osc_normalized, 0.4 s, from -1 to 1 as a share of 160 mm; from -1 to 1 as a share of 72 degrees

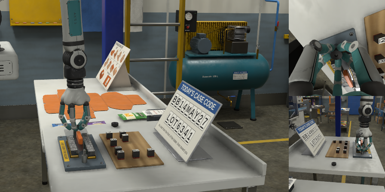R 376 78 54, 0 0 -100, 16 -99 0, 26, tips 0 -22 145, 18 -9 146, 11 16 146, -9 19 146, -22 -6 147. Base. Camera 58 -1438 563, 35 90 -25, 93 -35 2

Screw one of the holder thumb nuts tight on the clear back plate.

[0.000, 0.000, 0.000, 0.000, 0.000, 0.000, 0.48, 0.000, -0.040, 0.003, 0.065, -0.008, 0.007, 0.040, 0.056, 0.007, -0.042, 0.040, 0.001, -0.036, -0.014, 0.001, 0.000, 0.000, 0.000]
